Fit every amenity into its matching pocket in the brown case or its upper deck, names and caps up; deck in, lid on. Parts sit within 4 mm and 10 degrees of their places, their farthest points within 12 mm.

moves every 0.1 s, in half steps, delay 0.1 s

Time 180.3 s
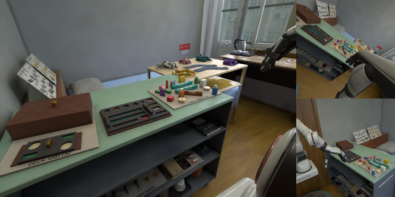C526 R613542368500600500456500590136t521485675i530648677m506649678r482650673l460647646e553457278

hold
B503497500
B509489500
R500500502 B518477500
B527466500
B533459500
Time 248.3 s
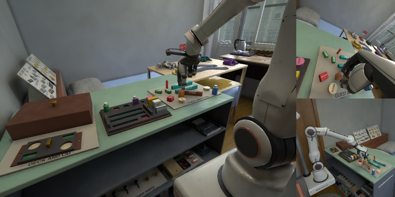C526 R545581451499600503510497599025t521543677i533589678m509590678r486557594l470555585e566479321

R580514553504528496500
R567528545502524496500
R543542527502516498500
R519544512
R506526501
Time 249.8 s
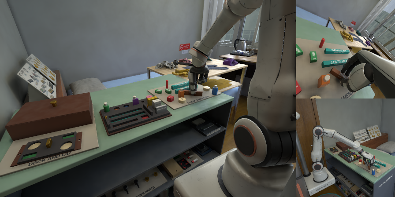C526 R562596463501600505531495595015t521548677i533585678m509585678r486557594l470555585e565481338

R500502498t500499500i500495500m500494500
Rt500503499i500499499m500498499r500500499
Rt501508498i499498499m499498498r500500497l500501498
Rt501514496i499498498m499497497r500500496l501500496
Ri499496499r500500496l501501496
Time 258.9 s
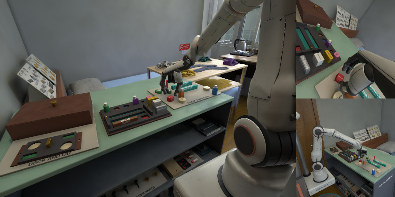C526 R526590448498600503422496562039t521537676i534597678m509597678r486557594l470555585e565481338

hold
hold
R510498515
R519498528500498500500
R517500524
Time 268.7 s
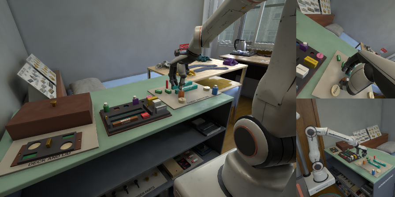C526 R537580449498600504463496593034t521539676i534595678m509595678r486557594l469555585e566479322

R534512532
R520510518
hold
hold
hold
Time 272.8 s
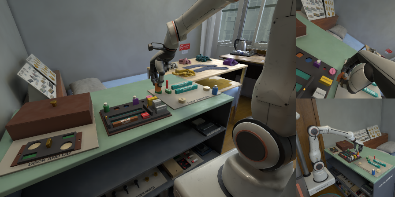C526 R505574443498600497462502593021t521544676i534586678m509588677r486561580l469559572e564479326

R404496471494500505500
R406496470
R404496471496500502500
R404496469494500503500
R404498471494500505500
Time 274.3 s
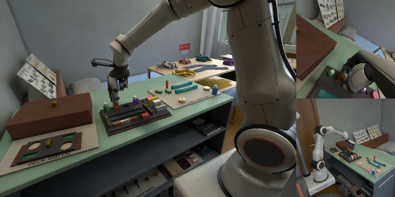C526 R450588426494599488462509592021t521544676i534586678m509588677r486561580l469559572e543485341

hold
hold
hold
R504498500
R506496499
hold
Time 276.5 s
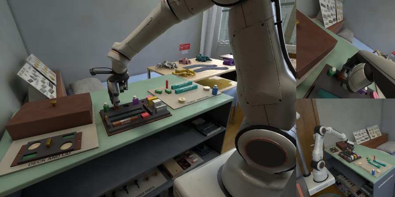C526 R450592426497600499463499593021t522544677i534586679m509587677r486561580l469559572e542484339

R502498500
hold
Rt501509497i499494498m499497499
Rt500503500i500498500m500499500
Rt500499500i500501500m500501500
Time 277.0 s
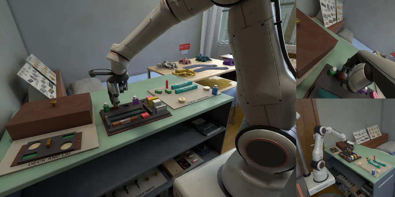C526 R450592426498600500462499593021t522544677i534586679m509587677r486561580l469559572e542485339

Rt500499500i500502500
Rt501499500i500502500m500502500
Rt500498500i500503500m500503500
Rt500494500i500507500m500506500r500499502l500499502
Ri499508499r500498506l501498505
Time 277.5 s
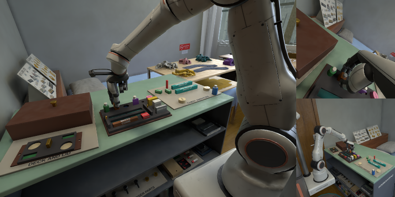C526 R450592426498600500462499593026t522542677i534588679m509590678r486561580l469559572e542485339

Rt500497499i499505499r500498505l500498504
Rr500498510l501498508
Rt500501500r500499507
R502494500r500499506l501499506
R504474502r500500503
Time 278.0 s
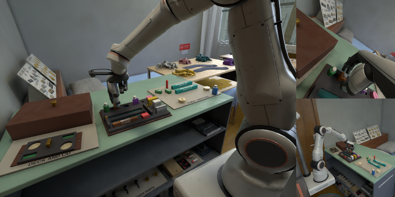C526 R450592426498600500462499593036t521537676i533595678m509595678r486557590l469556581e542485339

R513450507l501500502
R533444526
R556456548t500503500i500498500m500498500r500500501
R572474564500500500500t500505500i500496500m500496500
R578488568t500505500m500496500
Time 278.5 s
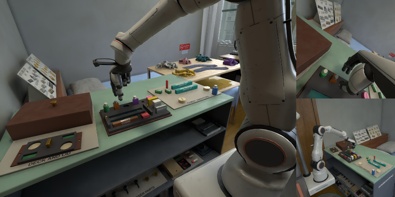C526 R457582432498600501462499593035t521538677i533595678m509595678r486557593l470556584e547483337

R578494568t500505500i500496500m500496500
R578494566502502500500t500504500i500496500m500496500
R580496567i500496500
R580496567t500503499i500499500m500499500r500500499
R578496568t499500500i500499500m500499500r499500500
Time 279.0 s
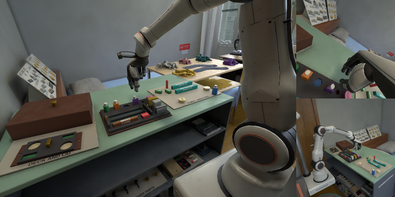C526 R477581450498600501463498593021t522545677i533588678m509588678r486557594l470556584e552483341

R578496570502502498500
R578498568t500499500
R578496568
R578496566r501500500
R576494566504500500500
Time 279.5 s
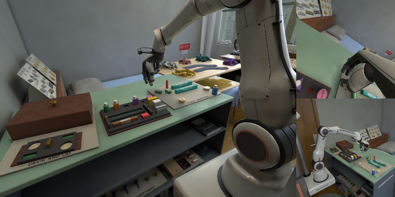C526 R498580469498600501463499593020t521546676i533587678m509587678r485557594l470556585e554485349

R576496566
R576496566
R571496560502502498500
R565498555
R551506543
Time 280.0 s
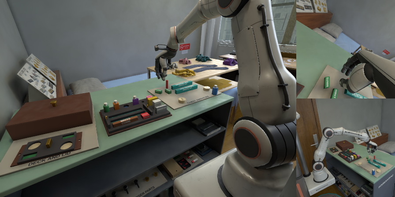C526 R518579487499600502463498593020t521546676i533587678m509587678r486557594l470556584e558489360

R538512530
R520508514
hold
R500498498
hold
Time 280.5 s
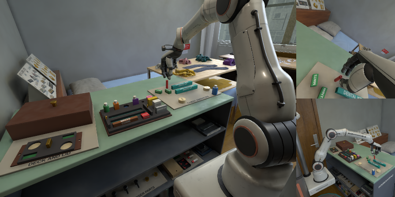C526 R527581495499600502464498593020t521546676i533587678m509587678r486557594l470556584e560492366

hold
hold
R500498498
R498498496
hold
R500498498
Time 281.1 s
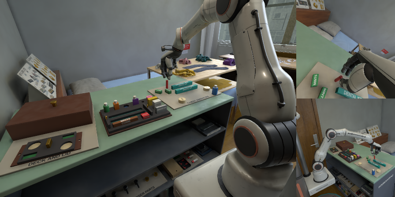C526 R526581495500600503464498593020t521546676i533587678m509587678r486557594l470556584e559492365

hold
hold
R500510498
R500522498502500502500
R500532496
R502532498t500502500i500498500m500498500
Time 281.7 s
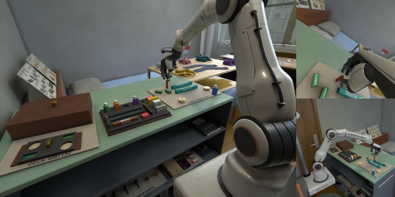C526 R526585495499600503464497593020t521546676i533587678m509587678r486557594l470556584e559492366

R502528498t500504500i500496500m500496500
R502520498i500496500m500496500
R502510498t500504500i500496500m500496500
R502504498t500503500i500496500m500496500
R500500498t500503500i500496500m500496500
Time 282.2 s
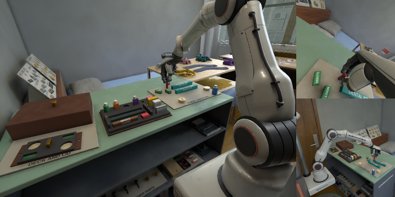C526 R526591495499600503464496593011t522550676i533583678m509582678r486557594l470556584e559493367

R500500498t500503500i500495500m500495500
Rt500499500i500501500m500495500
Rt500502499i500499499m500499499
Rt500505498i499499499r500500496l500500497
Rl500500496
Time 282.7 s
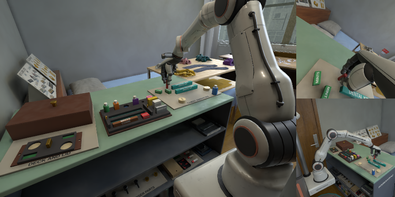C526 R526591495499600503464496593008t522550676i534581678m509579678r486557594l470556584e559493367

Rt500504499i500498500r500500496
Rr499501496l500501497
R500494498l500501497
R497470494r499501497
R492446487498500500500
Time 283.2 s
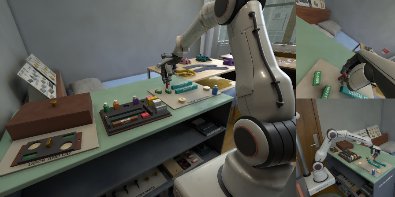C526 R526590494499600503464497593007t522552676i534580678m509580677r486558587l469557579e559493367

R474440465496498500500m500498499r500501499
R453456439494498501500r500501499l501500499
R437472423494496503500t500504499i499497499r500501498
R434486417492496503500l501501498
R434494415490496501500
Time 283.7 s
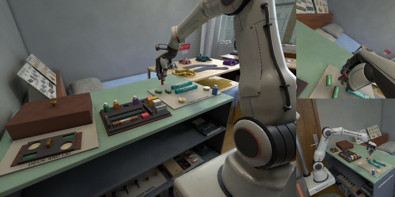C526 R515579480497600500462499593007t522552676i534580678m509580677r486559585l470557577e558488357

R434496417490496501500
R432496415490496503500
R434496415490496503500
R436498415490496503500
R439502420490496501500
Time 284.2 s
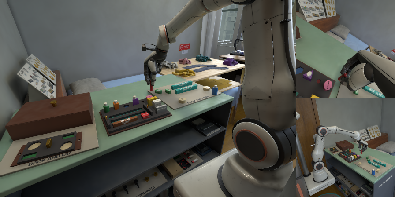C526 R497578458496600492459505591007t521552676i534580678m509580677r486559584l470558576e556483345

R446514430492496501500
R456526445494496503500
R474536467494498503500
R490538485
R500524496
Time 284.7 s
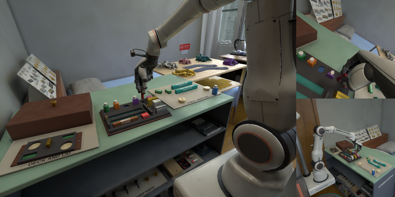C526 R485584443496599487457509590007t521552676i534580678m509580677r486559584l470558576e555482340

R502506498
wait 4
R502498500
hold
hold
R504502502500500502500t501504499m499498500r500500499
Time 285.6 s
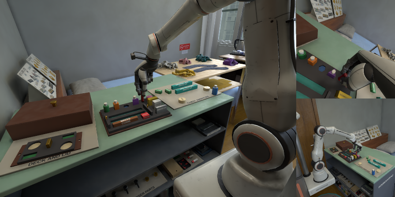C526 R485587443495599486457510590007t521552676i534580678m509580677r486559584l470558576e555482341

R504506504501500506500
R504508502
R502506500
R502502502
R502500504
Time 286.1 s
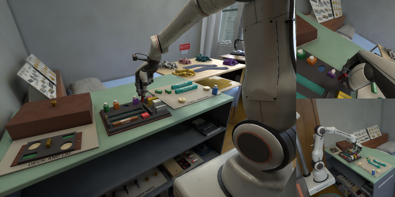C526 R485589443493599487456509590007t522552676i534580678m508579678r486559584l470558576e555482341

R502502500506500499500
R501502492514500496500
R499502488518500496500
R498502486518500496500
R499504488514500496500
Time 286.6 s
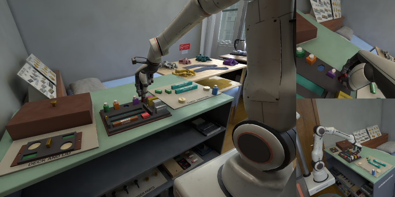C526 R485590443494600494457503590006t522552676i534580678m508579678r486559584l470558576e555482339

R499506490512498497500
R499504494
hold
hold
R502500500t500502500i500498500m500499500
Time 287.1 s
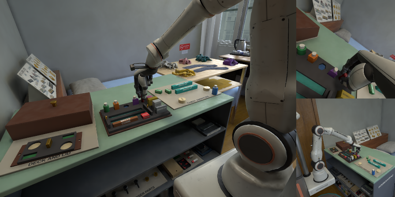C526 R485591442497600503456496590006t522552676i534580678m508579678r486559584l470558576e556481336

R502502500t500501500i500499500m500499500
Rt500499500i500501500m500501500
R502500498t500498500i500502500m500502500
Rt500498500i500503500m500503500
Rt500497500i500504500m500504500
Rt500496500i500506500m500507500r500499503l500499502
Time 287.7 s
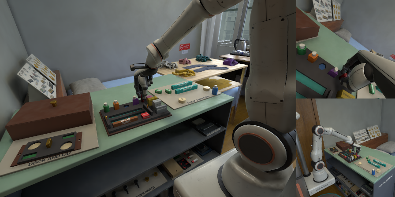C526 R485591442497600503456496590010t521549676i534582678m508581678r486559584l470558576e556481336

Rt500497500r500501505l500498506
Rr500500505
Rr500501505l501499506
R502492500r500500503l501500503
R504470502r500500503l501500502
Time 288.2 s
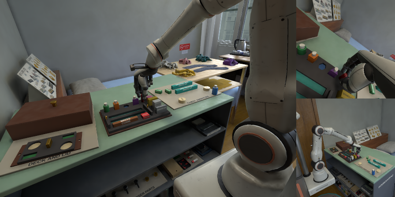C526 R485591442497600503456496590020t521546676i534588678m508588678r486559590l470556583e556481336

R511446507r500499502l500500501
R538448530
R568468551t500497500i500502500m500502500r500499501
R584492565t500496500i500504500m500504500r500499501
R586502567t500496500
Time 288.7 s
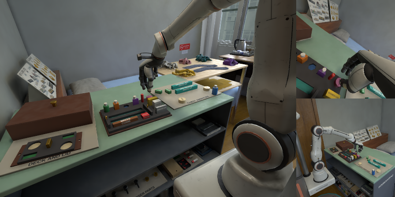C526 R495582450497600503456496590023t521544676i534589678m508589678r486558593l469555584e559480334

R586506569502498500500
R588506569
R588508567
R588508569502500498500
R588508569
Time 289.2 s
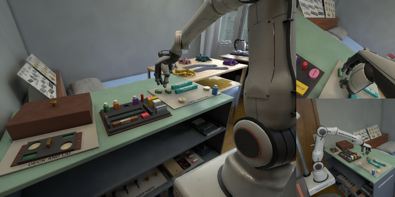C526 R518584468497600503455496589029t521541676i534592678m508592678r486557594l469556584e560483345

R586506567504500498500
R586506565
R586506565
R588506567502500498500
R586506567502498498500
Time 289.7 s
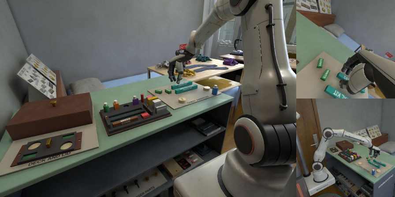C526 R541586487498600503454496589029t521541676i534592678m508592678r486557594l469556584e565488359

R579506562
R571506554
R559510544
R542516532
R522510516
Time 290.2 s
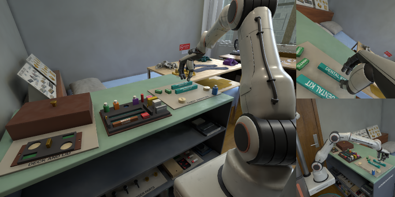C526 R561589502498600503453496588029t521541676i534592678m508592678r486557594l469556584e572498374

R506502503
hold
hold
R498498498502500500500
hold
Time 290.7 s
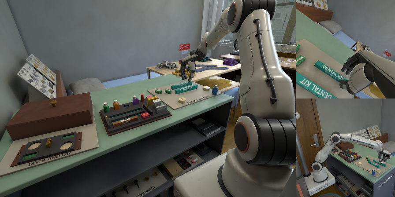C526 R562590504498600504454496588029t521541676i534592678m508592678r486557594l469556584e573499376

R498504498
R496516496
R495524494t500505500i500494500m500495500
R498524496
R500518498502498500500t500505500i500493500m500495500
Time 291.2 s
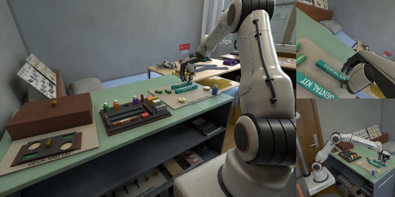C526 R562594504499600504454496588024t521543677i534589679m508589678r486557594l469556584e573500376

R500510498t500504500i500493500m500495500
Rt500504500i500493500m500495500
Rt500499500i499499499m500495500
Rt500504499i499496499m500499499
Rt501509497i499495498m500498498r500500497l501500498
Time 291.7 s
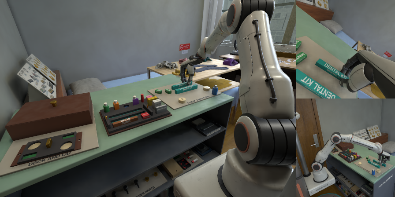C526 R562596504499600505453495588017t521545677i534583679m509583679r486557594l469556584e573500377

Rt502514496i499493498m500497497r500500496l501501496
Rm500496498r500500496
Rt501512497m500495498r500500496l501501496
R500498498r500500496l501501497
Rr500500496l501501497
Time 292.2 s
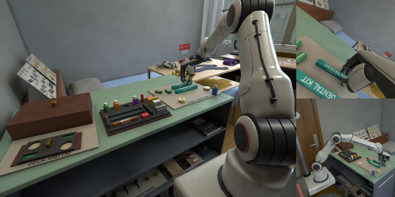C526 R562596504499600505453495588015t521547676i534583679m509584678r486557588l470557579e573500377

Rr500501496l500501497
hold
Rr499501496l500501497
R500498496
Rr499501497l500501497
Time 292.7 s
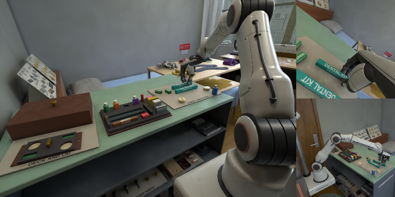C526 R562596504499600505453495588015t521547676i534583679m509584678r486558583l470558575e573500377

hold
Rr500502498l500501498
R500494498
R498470498
R495444494
R479428476500502500500
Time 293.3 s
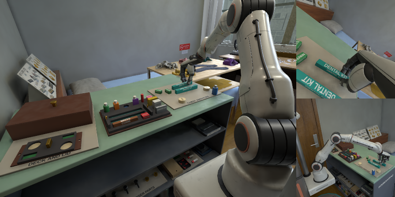C526 R561594504499600505453495588015t521547676i534583679m509584678r486560580l469560572e573500376

R461430454498502498500
R443448436
R433470423496500498500
R429488419494502499500
R426492418494502499500
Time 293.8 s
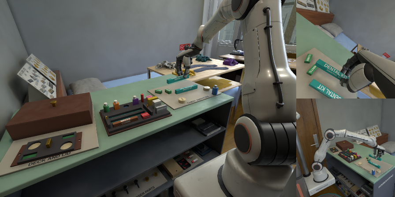C526 R550580491499600504454496589015t521547676i534583679m509584678r486560580l469560572e568490362

R428496417
R428496417496500498500
R431496419494502499500
R428496417494502499500
R431496419
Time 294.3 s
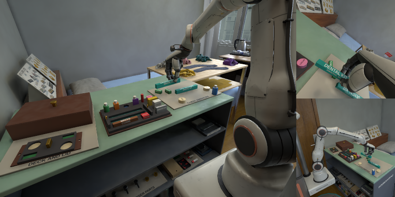C526 R531579469501600501456499590015t521547676i534583679m509584678r486560580l469560572e563482344

R429496419496500498500
R429496419494502499500
R429496421494502499500
R431496421
R431496419494500501500
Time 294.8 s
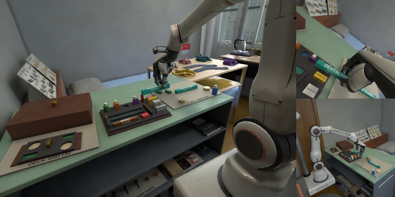C526 R513578449502600498457503590015t521547676i534583679m509584678r486560580l469560572e563479330

R428496417494502501500
R429496421494502499500
R431498421t503512497r499501499
R431500421494502501500
R431508421494502501500
